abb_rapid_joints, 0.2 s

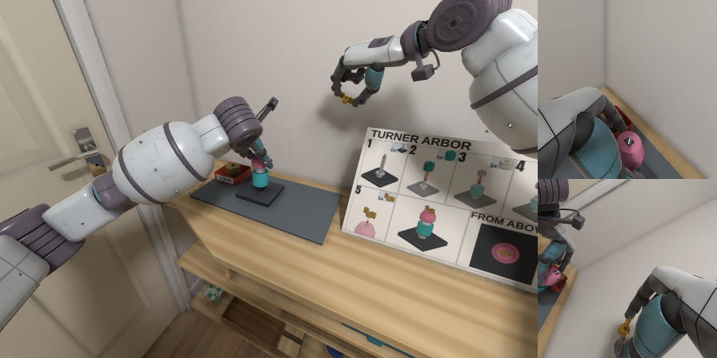R joints 116 39 -46 98 70 -63 -17, 885 -99 346, 60 9 -79, 38 84 39, 20, tips 22 30 153, 23 85 154, 9 56 78. L joints 104 39 -55 109 31 -95 113, 875 145 145, 46 -37 -81, -62 -78 0, 46, tips 21 -12 153, 22 -103 155, 9 -54 90. Torso joints 279. Base. Head 9 30. Camera 267 14 433, 85 14 -50, 16 -99 0
T_ROB_R: MoveAbsJ [115.7,38.8,-46.4,97.7,69.8,-62.6,-17.3], vmax, fine, tool0;
T_ROB_R: g_MoveTo 20.0;
T_ROB_R: Set_thumb [22.3,30.0,153.1];
T_ROB_R: Set_index [22.7,85.0,154.4];
T_ROB_R: Set_middle [8.7,56.0,78.4];
T_ROB_L: MoveAbsJ [103.6,38.8,-54.6,108.9,31.1,-95.4,112.8], vmax, fine, tool0;
T_ROB_L: g_MoveTo 46.1;
T_ROB_L: Set_thumb [21.3,-12.2,153.1];
T_ROB_L: Set_index [21.6,-103.4,154.5];
T_ROB_L: Set_middle [8.6,-54.0,89.8];
Set_torso [279.2];
Set_base [0.0,0.0,0.0];
Set_head [9.1,30.3];

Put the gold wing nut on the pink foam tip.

T_ROB_R: MoveAbsJ [116.9,36.3,-48.0,96.7,68.5,-65.6,-12.8], vmax, fine, tool0;
T_ROB_R: g_MoveTo 5.1;
T_ROB_R: Set_thumb [23.2,44.0,150.2];
T_ROB_R: Set_index [24.8,71.5,151.4];
T_ROB_R: Set_middle [8.7,56.0,78.3];
T_ROB_L: MoveAbsJ [104.8,40.3,-54.2,110.4,33.0,-96.6,113.0], vmax, fine, tool0;
T_ROB_L: g_MoveTo 46.6;
T_ROB_L: Set_thumb [21.2,-12.5,153.1];
T_ROB_L: Set_index [21.7,-103.7,154.6];
T_ROB_L: Set_middle [8.6,-54.0,92.2];
Set_base [-0.1,0.0,0.0];
